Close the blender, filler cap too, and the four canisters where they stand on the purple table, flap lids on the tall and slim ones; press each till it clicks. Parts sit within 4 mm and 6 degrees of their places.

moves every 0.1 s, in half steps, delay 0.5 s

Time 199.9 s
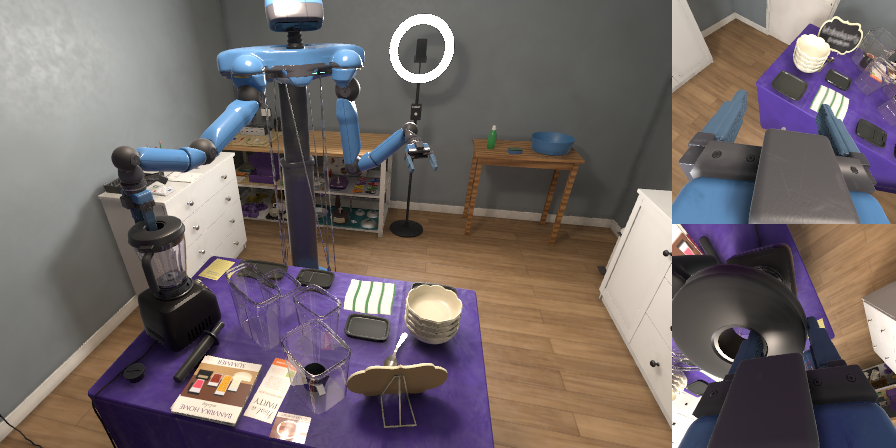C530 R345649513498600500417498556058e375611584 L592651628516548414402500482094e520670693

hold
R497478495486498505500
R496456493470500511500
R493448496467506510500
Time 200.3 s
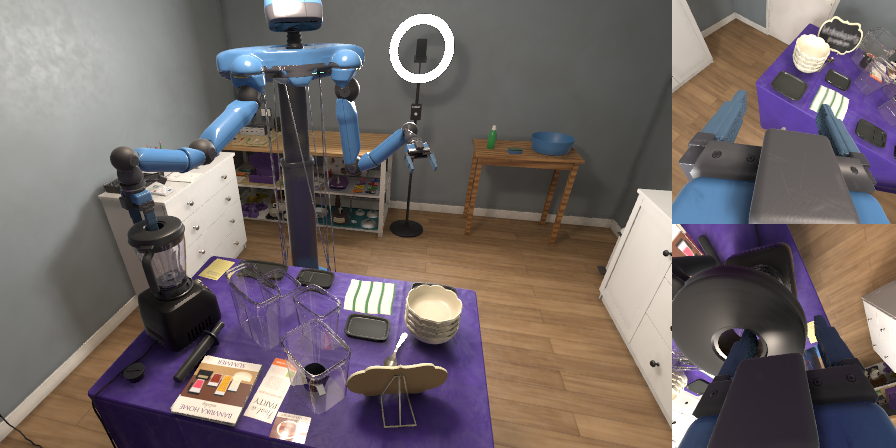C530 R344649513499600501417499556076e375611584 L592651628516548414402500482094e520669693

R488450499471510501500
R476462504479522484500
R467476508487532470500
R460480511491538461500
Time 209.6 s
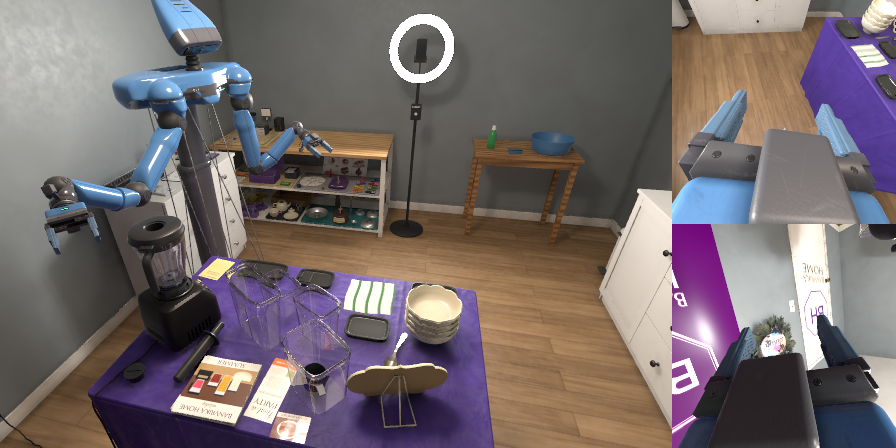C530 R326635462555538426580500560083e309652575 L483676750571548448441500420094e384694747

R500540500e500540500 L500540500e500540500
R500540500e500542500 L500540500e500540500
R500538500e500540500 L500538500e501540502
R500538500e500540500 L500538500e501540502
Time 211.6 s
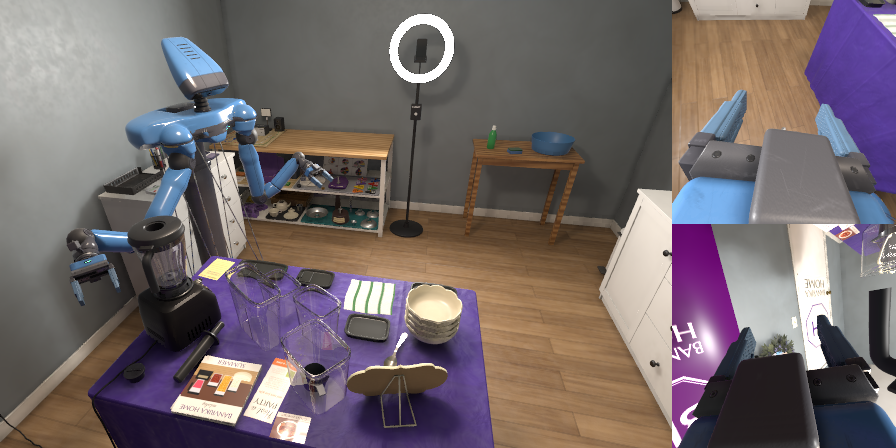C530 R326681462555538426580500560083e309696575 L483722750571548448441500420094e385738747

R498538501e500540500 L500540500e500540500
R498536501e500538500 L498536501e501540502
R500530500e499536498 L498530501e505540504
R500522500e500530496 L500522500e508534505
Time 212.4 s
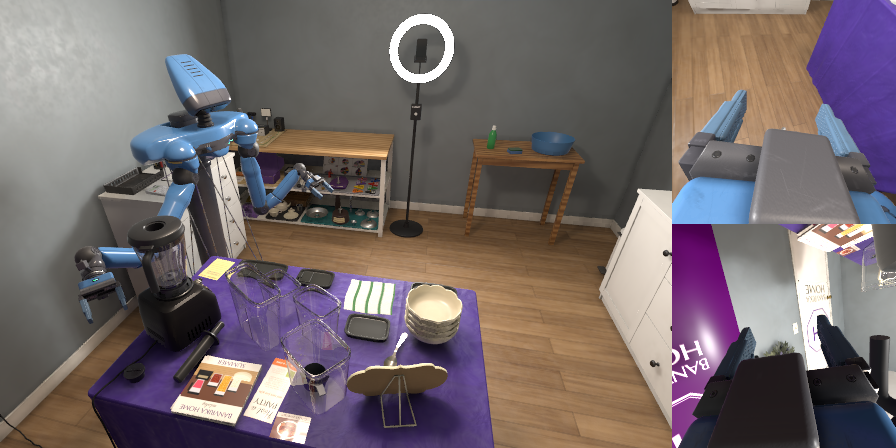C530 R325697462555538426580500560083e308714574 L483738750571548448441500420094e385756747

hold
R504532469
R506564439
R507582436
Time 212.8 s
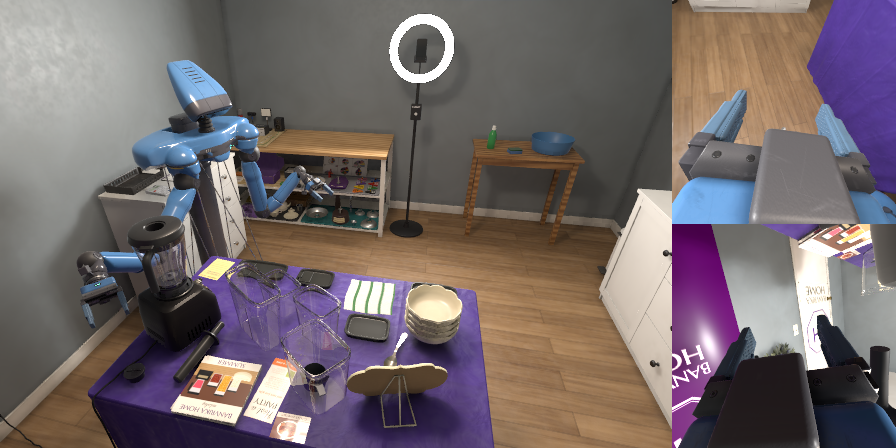C530 R326699462555538426580500560083e308716574 L483740750571548448441500420094e386759748

R507590455
R507596486500498500500
R510596515
R508590542
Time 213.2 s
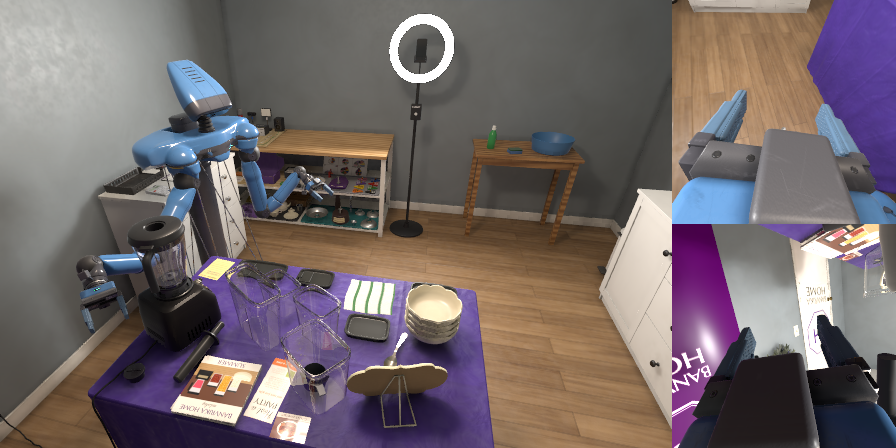C530 R326706456556538426580500560083e309713572 L483741750571548448441500420094e386759748

R510576556
R506546539
L500500500
hold
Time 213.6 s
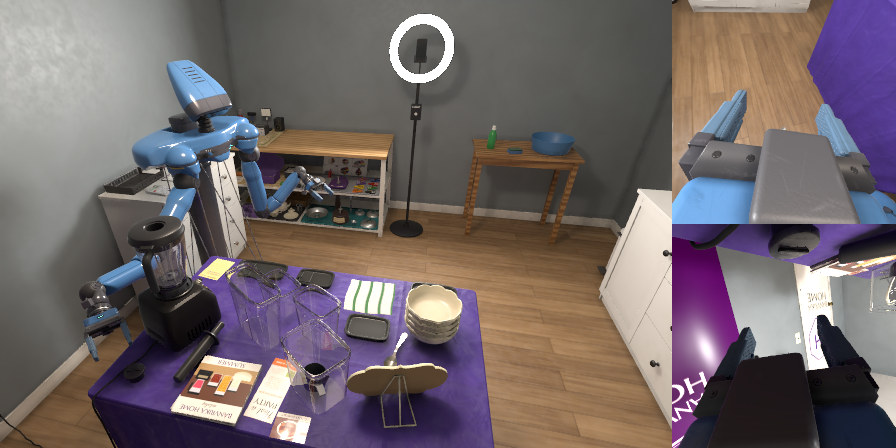C530 R328727452557538427579500561083e310714573 L483741750571548448441500420094e386759748

hold
hold
hold
R512516485
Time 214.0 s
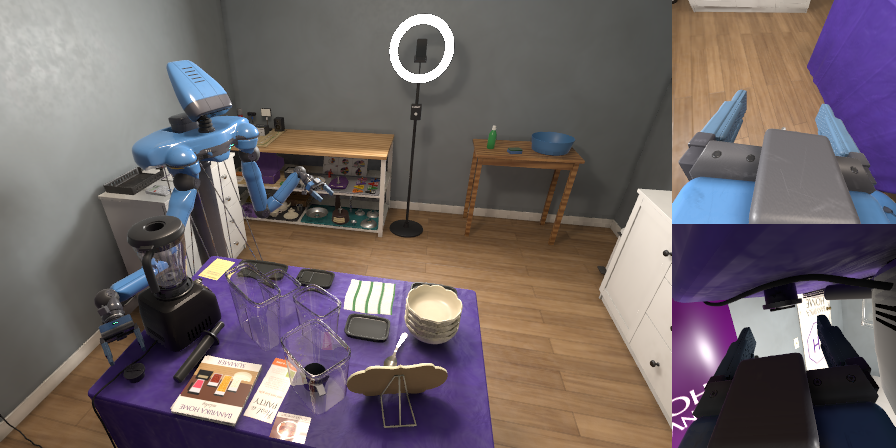C530 R329737460556538426579500561083e312726581 L483741750571548448441500420094e386759748

R525532472500502500500
R529532467500504500500
R525526469
R521518470
R518516472
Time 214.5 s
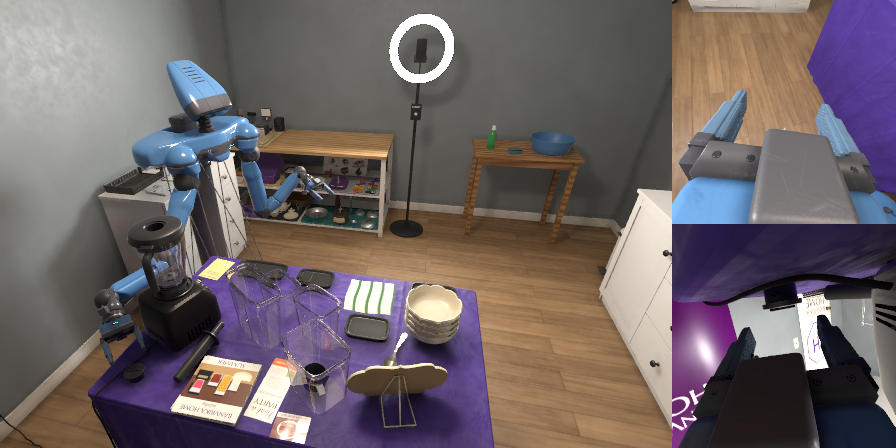C530 R330739458556538427579500561083e312725580 L483741750571548448441500420094e386759748

R513510482
hold
hold
R498498501500500500460
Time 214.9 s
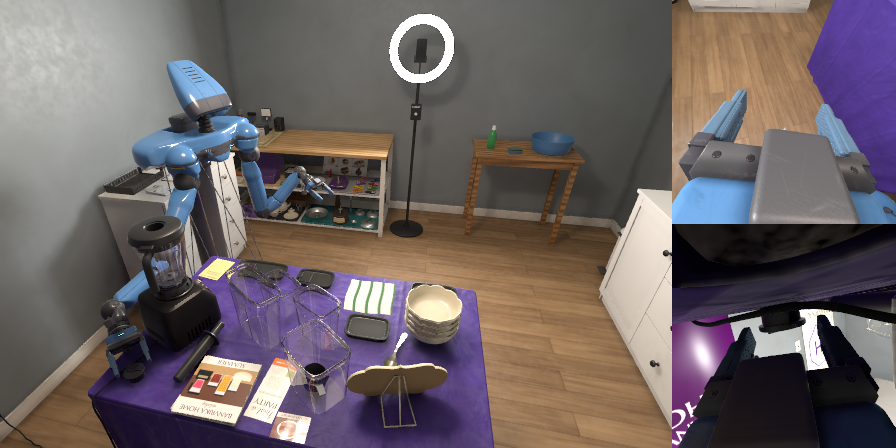C530 R336745451555538426580500560083e315717574 L483741750571548448441500420094e386759748

R498498501500500500460
R500500500500500500460
R500500500
R500498500500500500460
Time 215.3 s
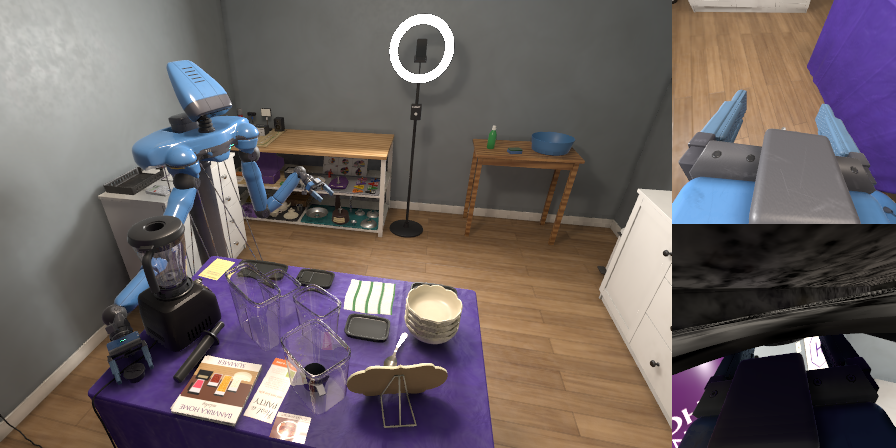C530 R338746449555538426580500560083e315713571 L483741750571548448441500420094e386759748

R498498501500500500460
R500500500500500500490
R500500500500500500490
R500498500500500500490
hold
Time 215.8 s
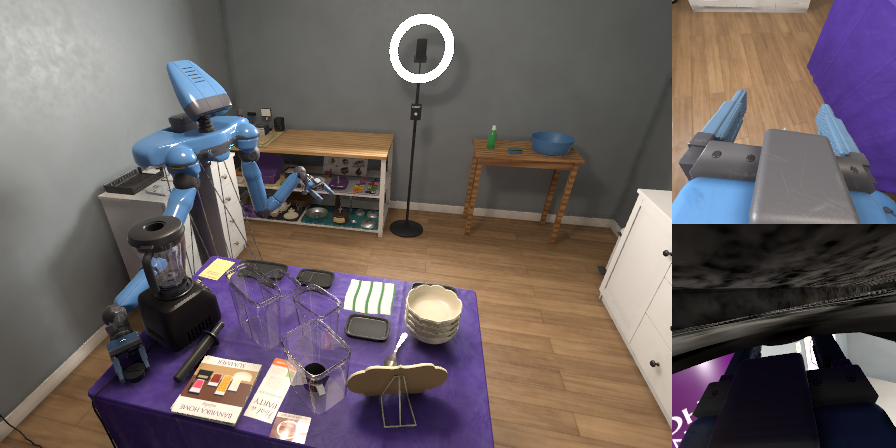C530 R338746449555538426580500560060e315713571 L483741750571548448441500420094e386759748

hold
hold
hold
hold
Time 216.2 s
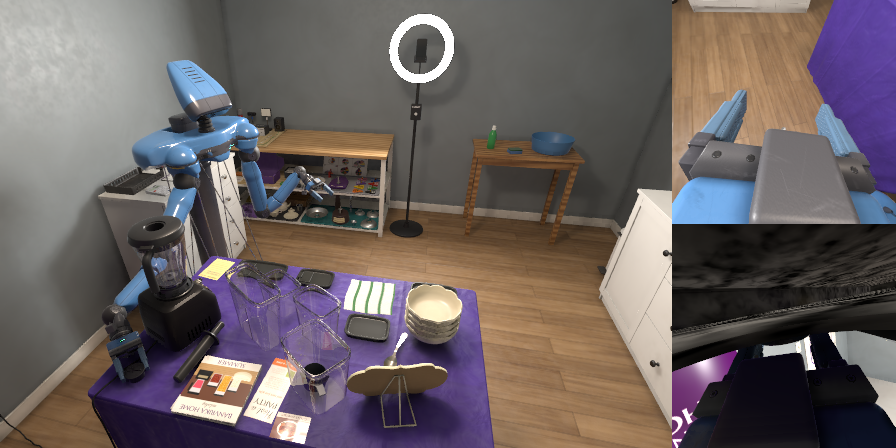C530 R338746449555538426580500560060e315713571 L483741750571548448441500420094e386759748

R491466513
R483432525
R480408527
R485390521499498498500
R492380510500496496500
R497374502500494496500
R499370498498494497500
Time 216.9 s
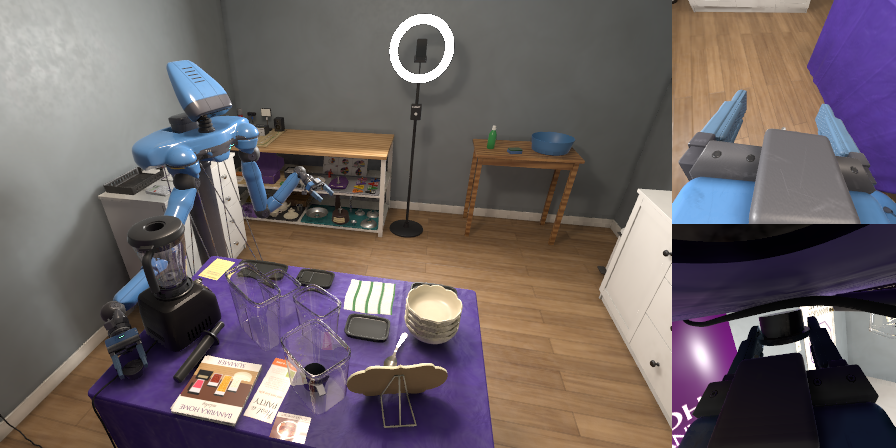C530 R335737452555538426580500559060e315718575 L483741750571548448441500420094e386759748

R499370498498494497500
R500370500500494496500
R499372503500494496500
R499372510498494497500
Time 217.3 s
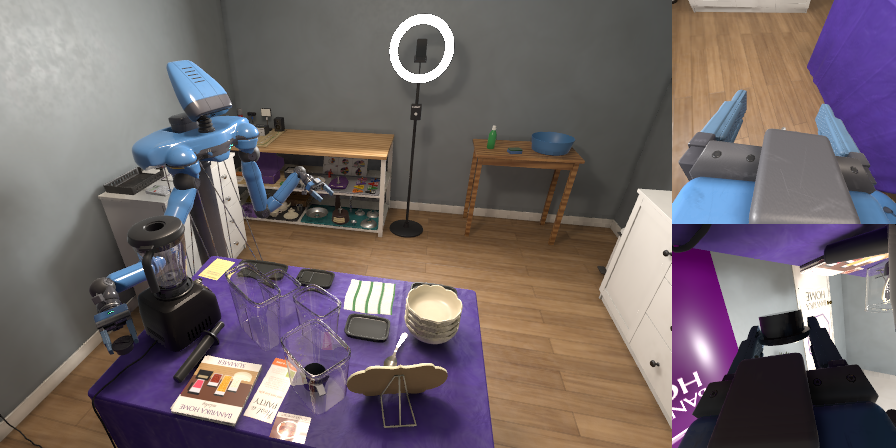C530 R333714454557537427579499561060e312715573 L483741750571548448441500420094e385759748

R499374517498496497500
R500374526499496498500
R500378533500496500500
R499376536500496500500
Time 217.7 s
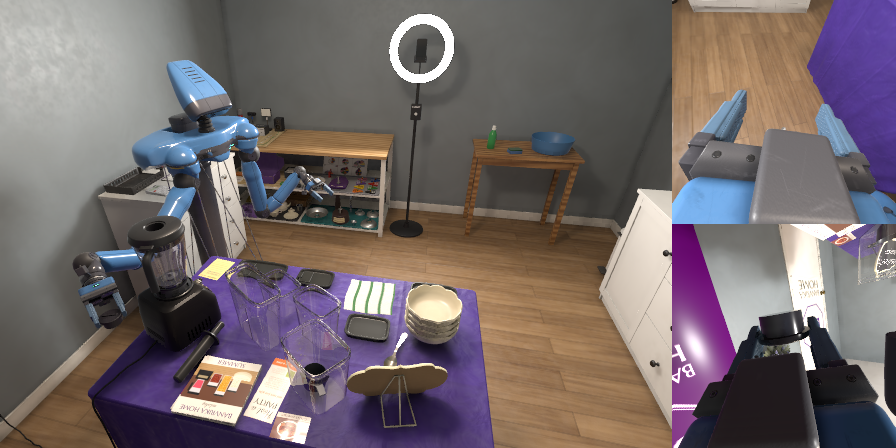C530 R333685454561534429576497565060e310701566 L483741750571548448441500420094e385759748

R500378538
R501380542501498502500
R501384547501498502500
R501386554499498503500
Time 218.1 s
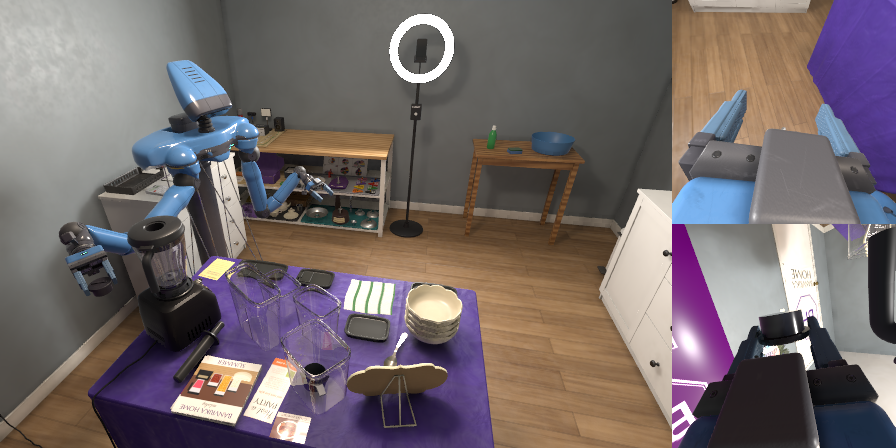C530 R333658460564533431574496567060e308687563 L483741750571548448441500420094e385759748

R501390561499498503500
R504392566500500504500
R507394569
R523400566502498503500
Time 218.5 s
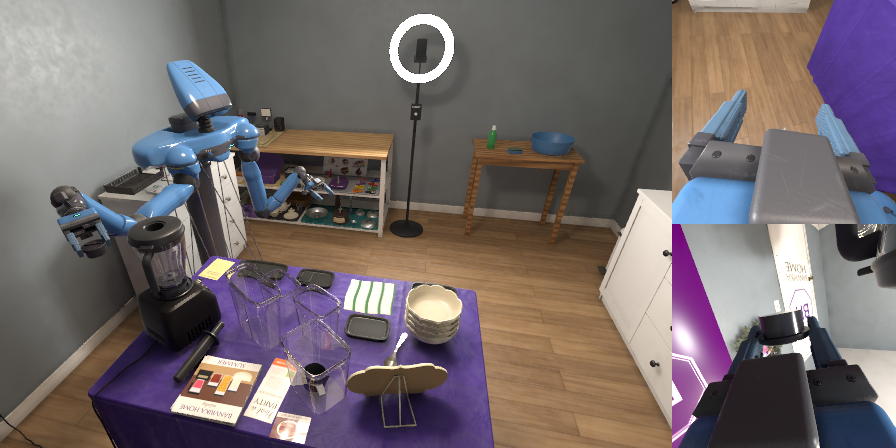C530 R333631469565534432573497568060e306671561 L483741750571548448441500420094e385759748

R545410559502496503500
R578440533501494502500
R606478503502492499500
R620510480502490499500
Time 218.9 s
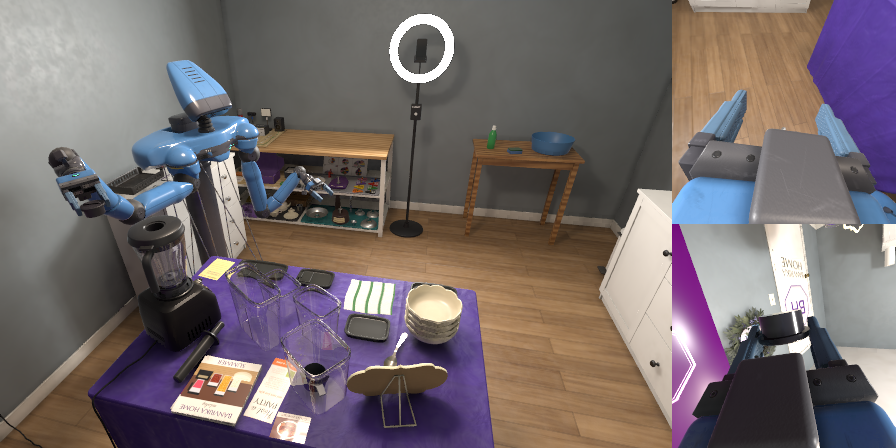C530 R334607483564536432573498568060e305656562 L483741750571548448441500420094e385759748

R619530467501490497500
R615536464500490496500
R614538467500490496500
R616540478499490498500
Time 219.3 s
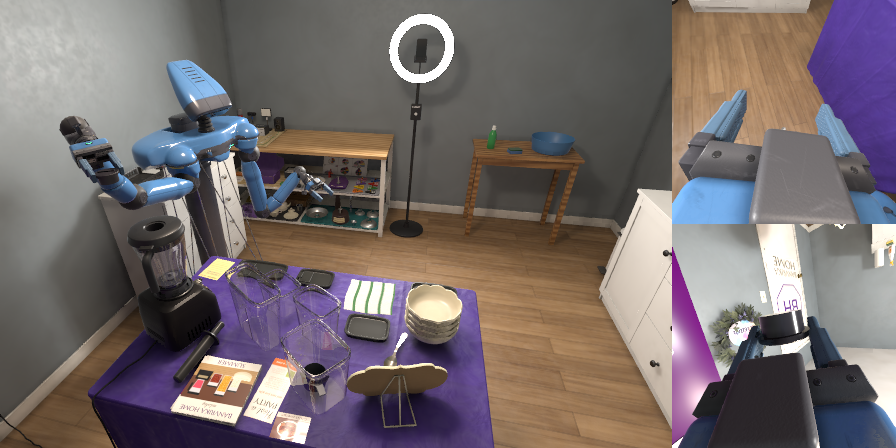C530 R350594491567537436570498571060e315645563 L483741750571548448441500420094e385759748

R617544486500490500500
R618546495498490501500
R618546503498492501500
R617548508498492501500
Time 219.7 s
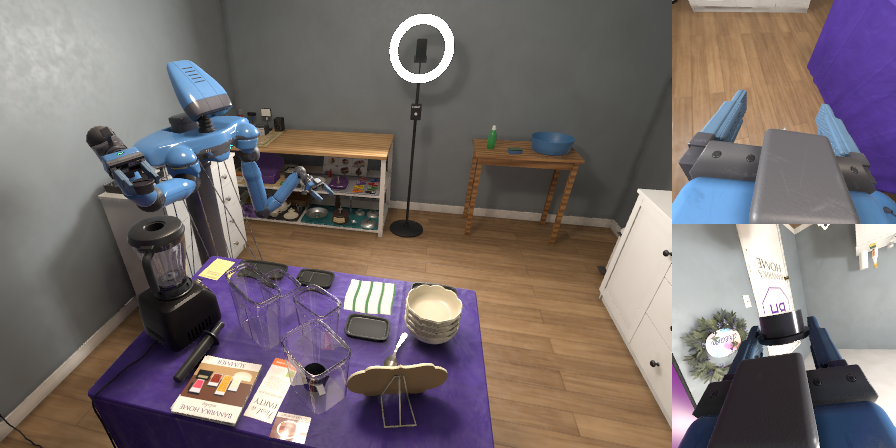C530 R376602484572536441564496577060e331648561 L483741750571548448441500420094e386759748

R615546512499490503500
R615548512499490503500
R613546513499492503500
R607544512499492503500
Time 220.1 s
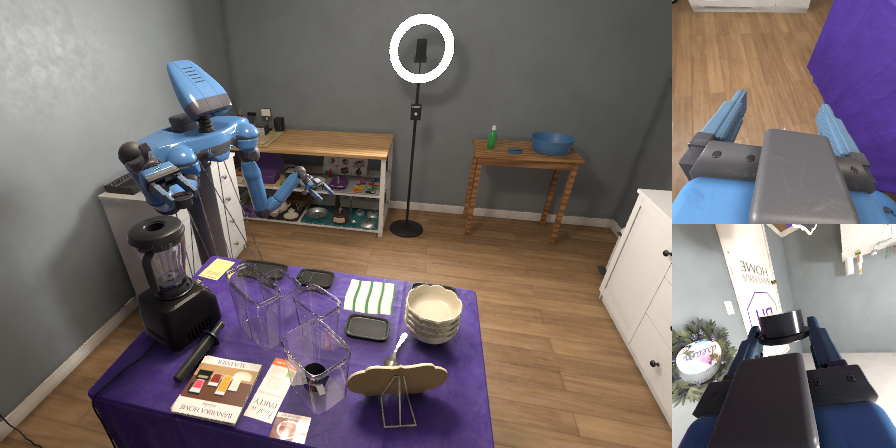C530 R403612482576537447558497581060e346653562 L483741750571548448441500420094e386759748

R597540511498492501500
R559524507498496501500
R518506503
hold
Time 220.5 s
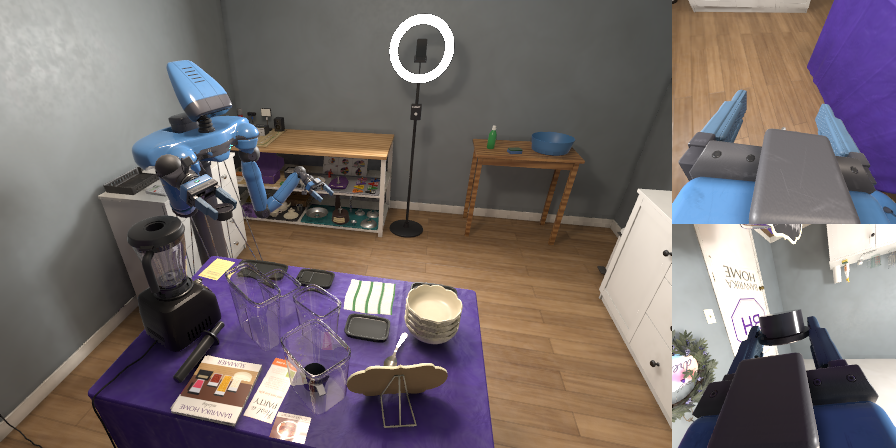C530 R431624485579539453552499586060e360656566 L483741750571548448441500420094e385759748

hold
hold
hold
B501501499
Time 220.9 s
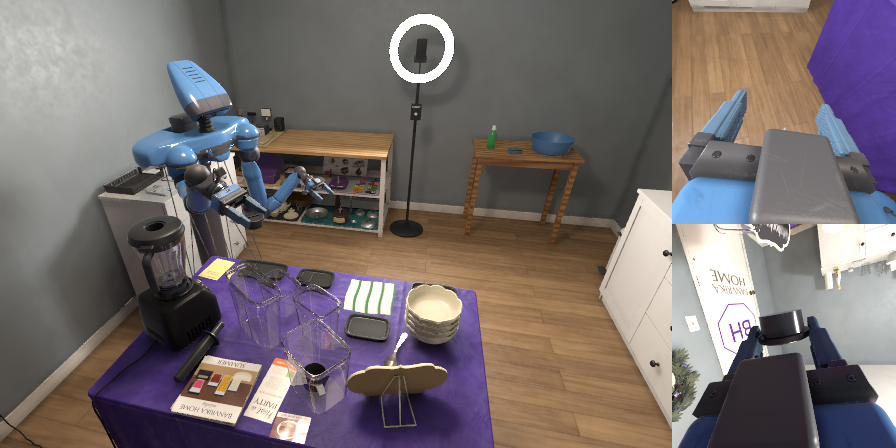C530 R443629487580539455549500587060e366655569 L483741750571548448441500420094e386759748

B503505496
B506510490
B510515484
B513520479
